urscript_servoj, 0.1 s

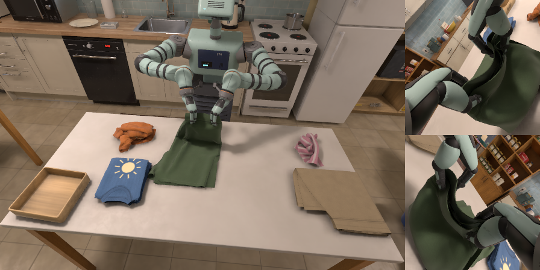R joints 93 45 -64 90 86 -80 69, 623 -45 986, 5 3 -100, 93 37 5, 0, tips 9 37 102, 17 47 105, 2 50 105. L joints 87 44 -54 90 85 -87 66, 623 60 988, 5 -3 -100, -92 38 -5, 0, tips 16 -36 102, 17 -49 105, 3 -47 105. Torso joints 188. Base. Camera 1354 82 1610, -71 -8 -70, -13 99 2
servoj([1.6314, 0.7892, -1.1123, 1.5625, 1.5028, -1.4028, 1.2019]) # right
rq_move(255) # right
set_thumb([0.009, 0.037, 0.102]) # right
set_index([0.017, 0.047, 0.105]) # right
set_middle([0.002, 0.050, 0.105]) # right
servoj([1.5138, 0.7714, -0.9345, 1.5792, 1.4789, -1.5194, 1.1513]) # left
rq_move(255) # left
set_thumb([0.016, -0.036, 0.102]) # left
set_index([0.017, -0.049, 0.105]) # left
set_middle([0.003, -0.047, 0.105]) # left
set_torso([0.188])
set_base([0.000, 0.000, 0.0000])

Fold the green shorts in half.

servoj([1.6310, 0.7936, -1.1135, 1.5676, 1.5027, -1.4068, 1.2027]) # right
set_thumb([0.017, 0.063, 0.087]) # right
set_index([0.016, 0.028, 0.095]) # right
set_middle([0.004, 0.037, 0.099]) # right
servoj([1.5124, 0.7764, -0.9356, 1.5847, 1.4784, -1.5236, 1.1540]) # left
set_thumb([0.017, -0.061, 0.088]) # left
set_index([0.016, -0.028, 0.094]) # left
set_middle([0.004, -0.037, 0.099]) # left
set_base([0.049, 0.000, -0.0004])
